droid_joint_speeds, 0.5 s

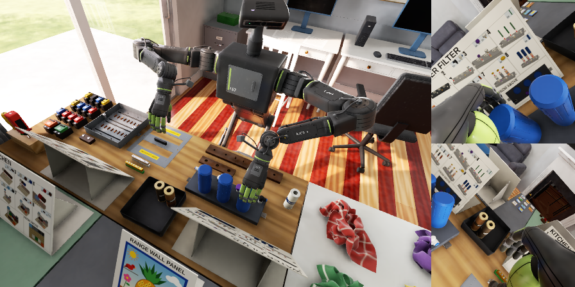R joints 103 66 -92 129 -108 71 -128, 430 -210 268, 0 -1 -100, 96 26 0, 52, tips 15 13 124, 21 80 126, 4 81 125, -12 81 122, -28 83 109. L joints 112 50 -127 119 53 -56 85, 489 206 162, 0 0 -100, -100 -1 0, 67, tips 15 -6 124, 21 -87 126, 4 -88 126, -13 -88 121, -28 -89 109. Torso joints 366. Base. Camera 964 272 891, -63 -28 -72, -46 89 5

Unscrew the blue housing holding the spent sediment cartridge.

[0.00, 0.00, 0.00, 0.00, 0.00, 0.00, 0.00, 0.46, 0.000, 0.000, 0.000, 0.000, 0.000, 0.000, 0.000, 0.000, 0.000, 0.000, 0.000, 0.000, 0.000, 0.000, 0.000, 0.22, 0.09, -0.33, -0.26, 1.04, 0.89, -2.02, 0.31, 0.000, 0.000, 0.000, 0.000, 0.000, 0.000, 0.000, 0.000, 0.000, 0.000, 0.000, 0.000, 0.000, 0.000, 0.000, -0.002, 0.000, 0.000, 0.000]
